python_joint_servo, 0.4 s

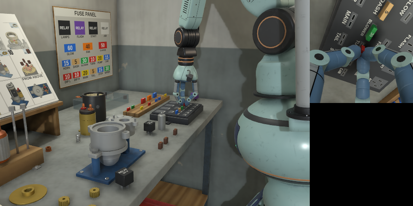R joints 28 26 130 12 17 -38, 306 -175 52, 1 -1 -100, 100 -1 1, 0, tips 0 -9 145, 5 6 144, -5 6 143. Torso joints 282. Base. Camera -36 836 329, 41 -88 -26, -91 -42 0
arm.servo_j([0.487, 0.454, 2.277, 0.211, 0.289, -0.671])
arm.gripper.move(0.000)
arm.move_thumb(0.000, -0.009, 0.145)
arm.move_index(0.005, 0.006, 0.144)
arm.move_middle(-0.005, 0.006, 0.143)
torso.move(0.282)
base.move(0.000, 0.000, 0.000)

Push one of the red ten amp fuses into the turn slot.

arm.servo_j([0.485, 0.486, 2.271, 0.229, 0.264, -0.688])
arm.gripper.move(0.043)
arm.move_thumb(0.000, 0.023, 0.120)
arm.move_index(-0.029, -0.017, 0.105)
arm.move_middle(0.028, -0.017, 0.106)
